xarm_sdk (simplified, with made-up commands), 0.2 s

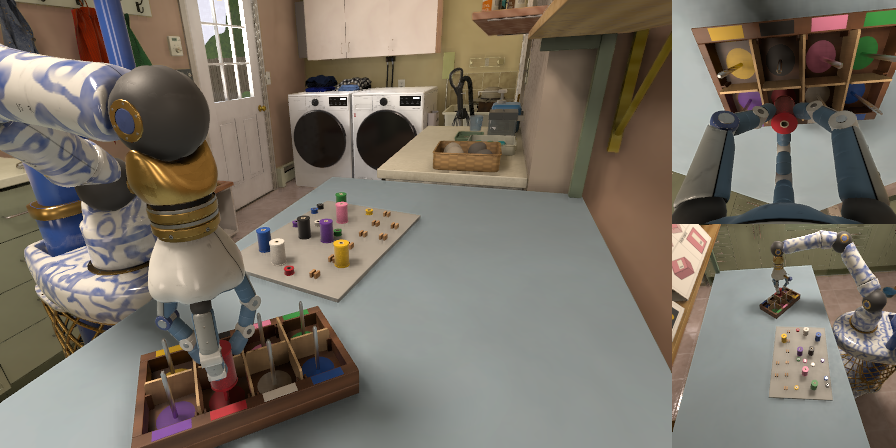R 575 -142 84, 0 1 -100, 92 40 0, 23, tips 0 -19 146, 18 11 146, -17 10 146. Base. Camera 876 -316 365, -55 74 -39, 81 58 -5
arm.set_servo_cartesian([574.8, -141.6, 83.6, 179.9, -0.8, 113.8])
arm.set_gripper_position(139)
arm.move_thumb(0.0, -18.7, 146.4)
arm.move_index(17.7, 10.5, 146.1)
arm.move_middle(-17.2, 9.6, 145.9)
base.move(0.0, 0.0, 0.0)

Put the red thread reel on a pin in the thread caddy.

arm.set_servo_cartesian([574.9, -141.1, 65.5, 179.8, -0.7, 113.9])
arm.set_gripper_position(49)
arm.move_thumb(0.0, -7.9, 141.7)
arm.move_index(5.1, 2.7, 139.6)
arm.move_middle(-4.7, 2.2, 139.5)
base.move(-0.1, -0.1, 0.0)
